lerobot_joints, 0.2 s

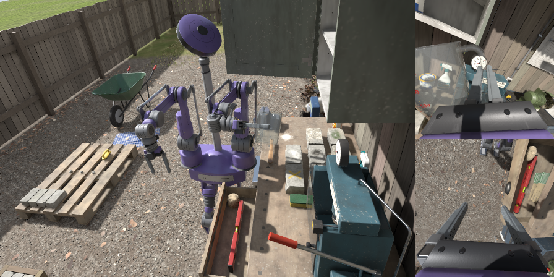R joints 4 -2 83 7 85 -4, 406 -180 425, 1 12 -99, 1 99 12, 80. L joints -9 -10 80 -93 89 -56, 397 355 682, 18 98 3, 86 -17 48, 9. Torso joints 320. Camera 1463 419 1304, -81 -25 -52, -22 97 -13
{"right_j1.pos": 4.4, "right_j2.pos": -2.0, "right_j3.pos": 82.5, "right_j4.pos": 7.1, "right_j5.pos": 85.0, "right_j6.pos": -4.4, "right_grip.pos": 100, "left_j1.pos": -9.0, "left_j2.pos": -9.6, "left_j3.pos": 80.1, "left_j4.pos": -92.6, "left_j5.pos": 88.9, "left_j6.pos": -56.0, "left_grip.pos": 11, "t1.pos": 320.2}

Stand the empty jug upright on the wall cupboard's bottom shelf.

{"right_j1.pos": 6.9, "right_j2.pos": 1.6, "right_j3.pos": 92.1, "right_j4.pos": 12.4, "right_j5.pos": 85.3, "right_j6.pos": -6.8, "right_grip.pos": 100, "left_j1.pos": -5.3, "left_j2.pos": -12.6, "left_j3.pos": 71.6, "left_j4.pos": -92.6, "left_j5.pos": 85.0, "left_j6.pos": -65.3, "left_grip.pos": 0, "t1.pos": 320.2}
